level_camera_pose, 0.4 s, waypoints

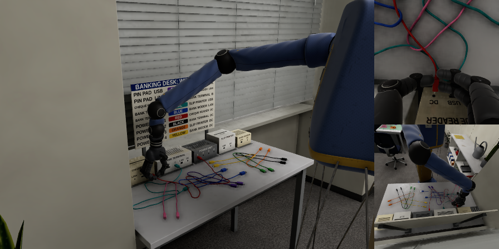R -177 691 1352, -9 99 5, -76 -3 -65, 5, tips 0 -16 158, 15 9 160, -15 13 160. Camera 721, -1 29 96, 100 2 0
R456673588491599505424497435005t500500500i500500500m500500500

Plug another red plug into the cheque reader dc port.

R455673589491599505424496435000t500511494i500492496m500490495
